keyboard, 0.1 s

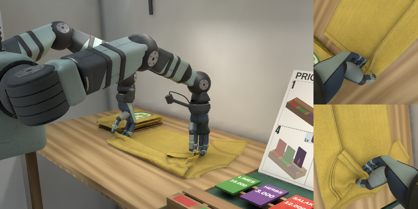R 86 432 1198, -24 78 -58, 29 63 72, 32, tips 13 17 104, 18 62 105, 3 61 105, -11 60 102. L -157 434 1406, -58 70 -43, -56 -72 -41, 32, tips 13 -17 104, 17 -62 106, 3 -61 105, -10 -61 102. Base. Camera 465, -1 23 97, 100 5 0

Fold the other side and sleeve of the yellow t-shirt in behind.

R> d1 r1 w2 i1 x2 thumb 0 1 0 L> d1 r2 w1 l1 x1 thumb 0 -1 -1
